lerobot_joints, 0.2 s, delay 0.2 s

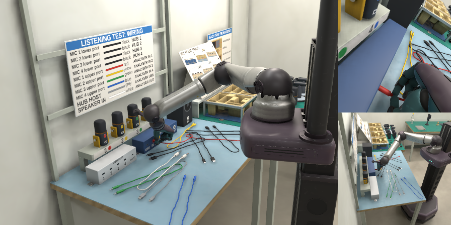R joints 57 96 67 83 55 -90 -34, 547 -261 28, 16 -5 -99, -30 -95 0, 0, tips 17 38 106, 19 52 108, 7 44 68, -10 41 59, -21 40 54. Torso joints 773. Base. Camera 87 1109 729, 27 -90 -35, -96 -27 -4
{"j1.pos": 56.8, "j2.pos": 96.2, "j3.pos": 66.9, "j4.pos": 83.3, "j5.pos": 55.1, "j6.pos": -89.7, "j7.pos": -34.0, "grip.pos": 0, "thumb_x.pos": 17.4, "thumb_y.pos": 38.2, "thumb_z.pos": 105.9, "index_x.pos": 19.0, "index_y.pos": 52.4, "index_z.pos": 107.7, "middle_x.pos": 6.7, "middle_y.pos": 43.5, "middle_z.pos": 67.5, "ring_x.pos": -9.6, "ring_y.pos": 40.6, "ring_z.pos": 59.4, "little_x.pos": -21.2, "little_y.pos": 39.8, "little_z.pos": 54.1, "t1.pos": 773.0, "forward.pos": 0.0, "left.pos": 0.0, "turn_left.pos": 0.0}

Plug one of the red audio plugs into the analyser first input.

{"j1.pos": 55.9, "j2.pos": 97.1, "j3.pos": 68.2, "j4.pos": 80.9, "j5.pos": 54.3, "j6.pos": -89.8, "j7.pos": -35.6, "grip.pos": 0, "thumb_x.pos": 18.4, "thumb_y.pos": 41.2, "thumb_z.pos": 103.9, "index_x.pos": 20.0, "index_y.pos": 48.4, "index_z.pos": 105.7, "middle_x.pos": 6.7, "middle_y.pos": 43.6, "middle_z.pos": 68.8, "ring_x.pos": -9.6, "ring_y.pos": 40.8, "ring_z.pos": 61.1, "little_x.pos": -20.9, "little_y.pos": 40.9, "little_z.pos": 53.8, "t1.pos": 774.3, "forward.pos": 0.1, "left.pos": 0.0, "turn_left.pos": 0.0}
